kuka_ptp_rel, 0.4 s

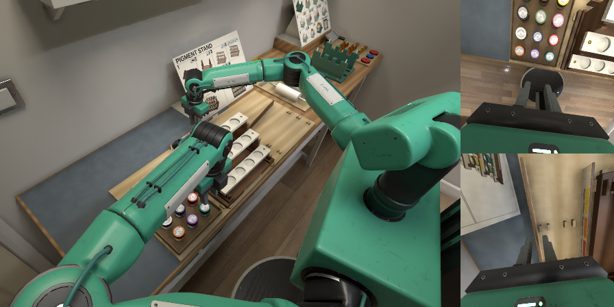R joints 99 39 -109 75 -80 78 -45, 705 -304 62, 0 0 -100, -98 19 0, 23. L joints 116 29 -96 122 113 -84 79, 417 59 218, 0 0 -100, -19 -98 0, 30. Torso joints 542. Camera 217 407 832, 27 -62 -74, -87 -48 8

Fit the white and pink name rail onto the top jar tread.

R: PTP_REL {A1 -0.97, A2 -0.32, A3 -0.10, A4 -0.39, A5 -0.40, A6 -0.86, A7 0.02}
